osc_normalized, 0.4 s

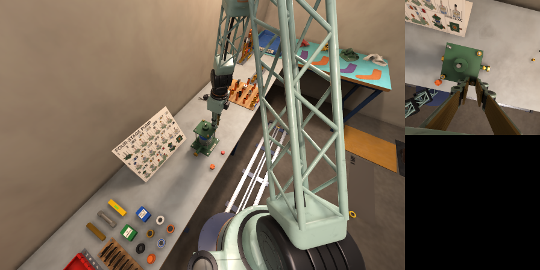R 663 98 1018, 0 0 -100, 86 -51 0, 22. Base. Head -2 55. Camera 53 207 1761, 58 -2 -82, -4 -100 0

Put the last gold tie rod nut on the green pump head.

[0.113, -0.020, 0.185, 0.000, 0.009, 0.026, 0.67, 0.000, 0.000, 0.000, 0.000, 0.000]
